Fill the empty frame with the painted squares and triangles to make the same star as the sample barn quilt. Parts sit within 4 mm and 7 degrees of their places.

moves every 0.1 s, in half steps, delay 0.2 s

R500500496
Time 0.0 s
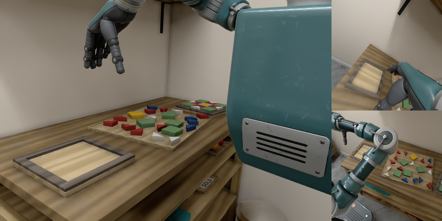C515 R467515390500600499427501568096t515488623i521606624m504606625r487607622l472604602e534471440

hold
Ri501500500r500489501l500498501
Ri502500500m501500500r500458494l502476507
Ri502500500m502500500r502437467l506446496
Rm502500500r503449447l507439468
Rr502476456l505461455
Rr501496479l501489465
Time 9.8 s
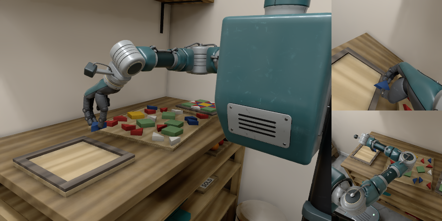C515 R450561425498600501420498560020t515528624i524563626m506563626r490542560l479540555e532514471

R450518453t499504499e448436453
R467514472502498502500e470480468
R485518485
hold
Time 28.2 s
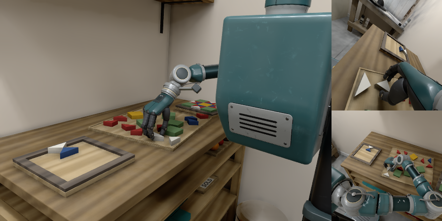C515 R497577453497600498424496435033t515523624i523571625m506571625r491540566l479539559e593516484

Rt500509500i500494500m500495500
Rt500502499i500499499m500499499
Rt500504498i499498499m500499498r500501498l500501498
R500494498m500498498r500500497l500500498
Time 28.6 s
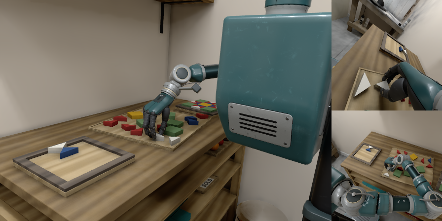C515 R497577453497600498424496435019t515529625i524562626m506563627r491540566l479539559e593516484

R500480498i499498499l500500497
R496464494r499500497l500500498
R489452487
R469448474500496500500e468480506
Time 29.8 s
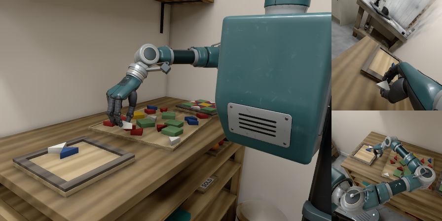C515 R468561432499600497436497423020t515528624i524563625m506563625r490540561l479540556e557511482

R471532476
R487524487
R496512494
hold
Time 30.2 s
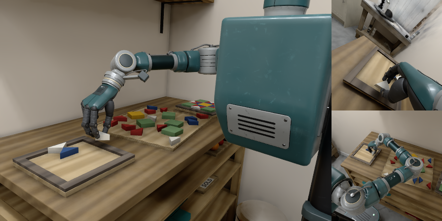C515 R455568423498600497442497419020t515528624i524563625m506563625r490540561l479540556e542515477

hold
hold
hold
R500508496500500502500
R500518496498502502500
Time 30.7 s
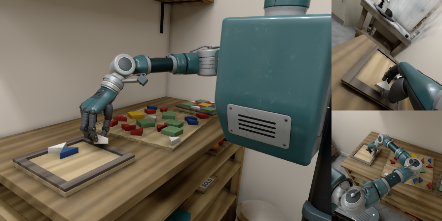C515 R455569422498600497442497419020t515528624i524563625m506563625r490540561l479540556e542516476

R500522496
R500520496
R500518496
R500516498
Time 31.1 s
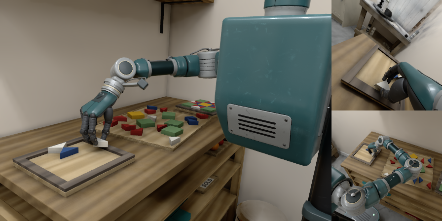C515 R455573422497600496441495419020t515528624i524563625m506563625r490540561l479540556e542518476

R500510498
R502506500
R502508500
hold
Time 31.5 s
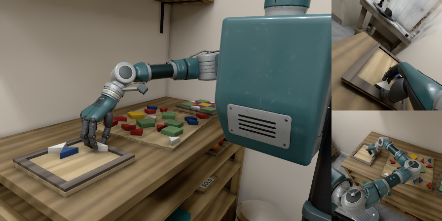C515 R455575422497600496441495419020t515529624i524563625m506563625r490540561l479540556e542519476

hold
R500500498
hold
hold
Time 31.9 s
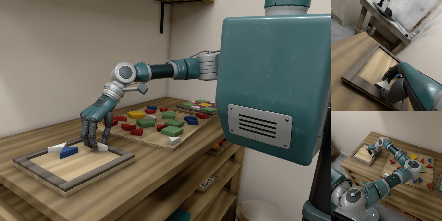C515 R455575422497600497441495419019t515529624i524563626m506564625r490540561l479540556e542519476

hold
Rt500503499r500501499l500501499
Rt500501500i500499500m500499500l500500499
Rt500499500i500501500m500501500r500499500l500499500
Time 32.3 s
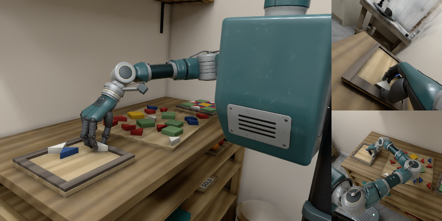C515 R455575422497600496441495419020t515529624i524563625m506564625r490540561l479540556e542519476

Rr500499501l500499501
Rt500498500i500502500m500502500
Rt500497500i500502500m500502500
Rt500496500i500503500m500503500
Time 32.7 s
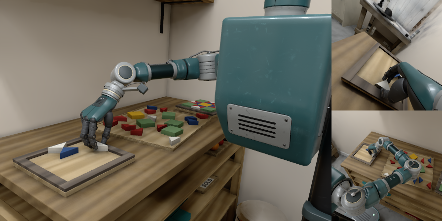C515 R455575422497600496441495419021t515529624i524564626m506565625r490540561l478539556e542520476

Rt500496501
Rt500496501
hold
Rt501496500
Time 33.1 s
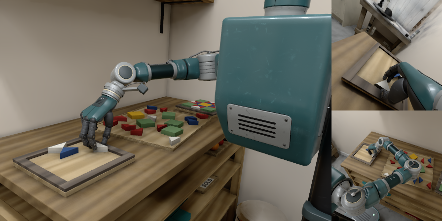C515 R455575422497600496441495419026t515526624i524568626m506568625r490540562l478539556e542520476

hold
Rt501496500
hold
R500492496
R500480496t500498500
R490472503t499502500i500501500r500500501l501500501
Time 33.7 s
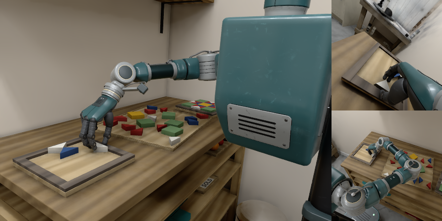C515 R455575422497600496441495419030t516524624i524568626m506568626r490540562l478539556e542519476

R475470515r500500502l501500502
R465478520t499503500
R463490522r500500502l500500502
R473496513r500500502
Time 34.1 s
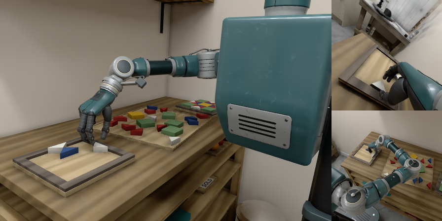C515 R452570424497600496441495419030t515523624i524568626m506568626r490540563l478539557e541518476

R490498503r500500502
Rl501500501
hold
R500500498
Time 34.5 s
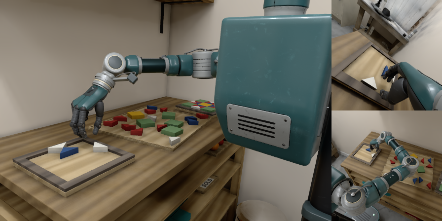C515 R447569428497600496441495419029t515525624i524569626m506568626r490540565l478539559e537518474

hold
hold
R500502498
hold
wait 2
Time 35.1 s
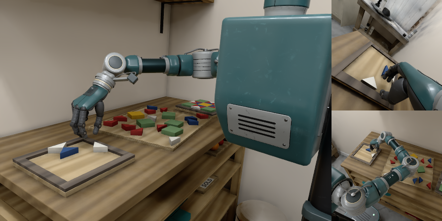C515 R447569428497600496441495419029t515525624i524569626m506568626r490540566l479539560e538518474

R509500488502500500500t500503501i500495500m500496500
R517500479504500498500t500504501i500494500m500495500e506488504
R521500477t500505500i500494500m500495500e504486504
R521500479502500496500t500506500i500493500m500494500
